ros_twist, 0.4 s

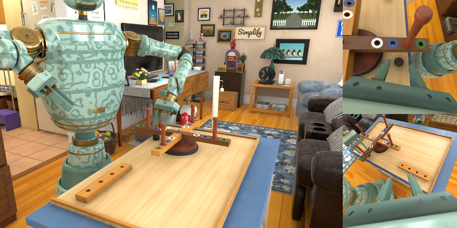R 397 -241 1033, 34 58 -74, 87 -50 0, 42. L 331 192 850, 6 -57 -82, -99 -11 0, 50. Base. Camera 1180 -584 1230, -68 68 -27, 71 71 1

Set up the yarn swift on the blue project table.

right_twist: {linear: {x: 0.000, y: 0.000, z: 0.000}, angular: {x: 0.00, y: 0.00, z: 0.00}}
right_gripper: {position: 0.042}
left_twist: {linear: {x: 0.002, y: -0.033, z: -0.078}, angular: {x: 0.00, y: 0.00, z: 0.00}}
left_gripper: {position: 0.050}
cmd_vel: {linear: {x: 0.000, y: 0.000}, angular: {z: 0.000}}
